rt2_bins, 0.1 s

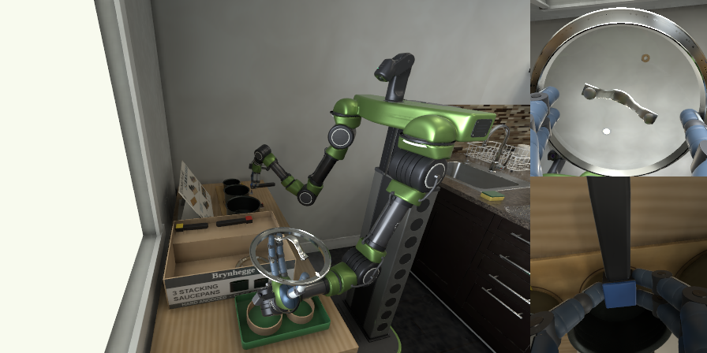R 444 -533 119, 16 7 -98, -3 100 6, 24, tips 0 -20 144, 12 21 146, -12 21 146. L 553 367 366, 0 0 100, -17 99 0, 122, tips 0 72 147, 12 -67 149, -12 -68 149. Base. Camera 730 784 768, -24 -88 -40, -97 25 3

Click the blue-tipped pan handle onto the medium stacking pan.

0 128 128 125 128 128 128 237 128 128 128 128 128 128 128 128 128 128 128 128 128 128 128 0 128 128 128 128 128 128 128 128 128 128 128 128
